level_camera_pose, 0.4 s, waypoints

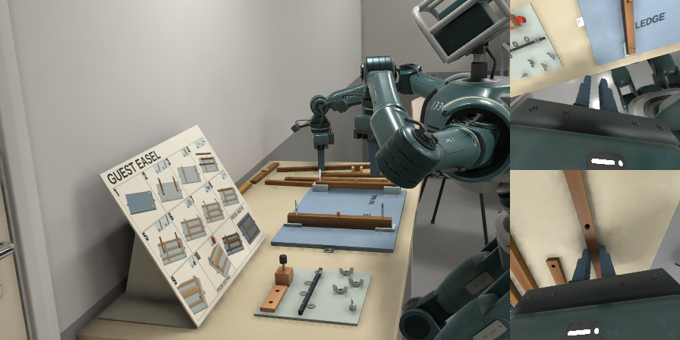R 194 529 1994, 0 100 1, 7 -1 100, 17. L 247 348 1267, 0 100 0, 74 0 68, 16. Base. Camera 1323, -2 26 97, 100 6 0
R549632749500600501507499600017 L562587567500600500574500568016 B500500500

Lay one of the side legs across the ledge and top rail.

R548621747500600501505499600000
